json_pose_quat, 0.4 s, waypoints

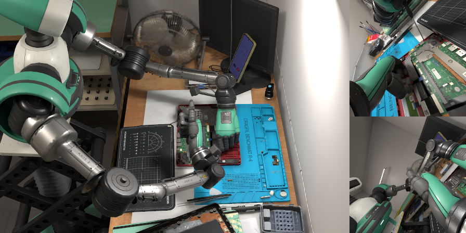R 392 -66 215, -85 41 33, 47 87 13, 0, tips 54 100 77, 23 47 56, 5 45 53, -12 42 47, -29 40 44. L 555 -10 10, 0 1 -100, 6 100 1, 1, tips 18 -35 106, 18 -59 108, 7 -43 74, -10 -40 65, -21 -39 59. Base. Camera 439 -1183 1246, -2 73 -68, 100 -3 -6
{"right": {"position": [0.392, -0.066, 0.215], "rotation": [0.780, -0.088, -0.573, -0.237], "gripper": 0.000, "thumb": [0.054, 0.100, 0.077], "index": [0.023, 0.047, 0.056], "middle": [0.005, 0.045, 0.053], "ring": [-0.012, 0.042, 0.047], "little": [-0.029, 0.040, 0.044]}, "left": {"position": [0.555, -0.010, 0.010], "rotation": [0.002, -0.029, -1.000, -0.007], "gripper": 0.001, "thumb": [0.018, -0.035, 0.106], "index": [0.018, -0.059, 0.108], "middle": [0.007, -0.043, 0.074], "ring": [-0.010, -0.040, 0.065], "little": [-0.021, -0.039, 0.059]}, "base": [0.000, 0.000, 0.000]}

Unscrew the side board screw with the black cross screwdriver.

{"right": {"position": [0.390, -0.078, 0.212], "rotation": [0.805, -0.018, -0.576, -0.142], "thumb": [0.055, 0.100, 0.077], "index": [0.023, 0.048, 0.055], "middle": [0.005, 0.047, 0.052], "ring": [-0.013, 0.043, 0.047], "little": [-0.029, 0.042, 0.043]}, "left": {"position": [0.555, -0.009, 0.004], "rotation": [0.004, -0.029, -1.000, -0.010], "gripper": 0.002, "index": [0.017, -0.062, 0.111], "middle": [0.006, -0.044, 0.075], "ring": [-0.010, -0.040, 0.066], "little": [-0.021, -0.038, 0.059]}}
